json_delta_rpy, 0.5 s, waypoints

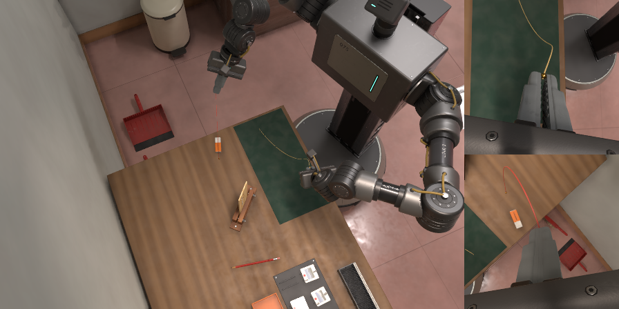R 510 -252 360, 50 1 -87, 61 -71 35, 0. L 440 119 206, -28 -46 -84, -85 52 0, 5. Base. Camera 939 351 1600, -23 -30 -93, -74 68 -4

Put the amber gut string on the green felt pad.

{"right": {"position": {"x": 0.1, "y": -0.2, "z": 0.0}}, "left": {"position": {"x": 19.2, "y": 46.8, "z": -136.3}, "rotation": {"roll": 3.4, "pitch": -2.3, "yaw": 0.6}}, "base": {"forward": 0.1, "left": 0.0, "turn_left": 0.0}}
